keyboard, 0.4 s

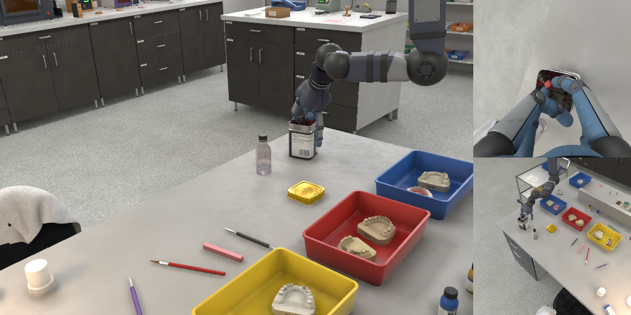R 179 480 1322, -18 83 52, 31 55 -77, 54, tips 0 28 101, 12 -2 148, 0 98 141, -13 -2 148. Camera 600, -2 41 91, 100 5 0

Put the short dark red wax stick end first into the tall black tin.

> f5 i1 q1 l1
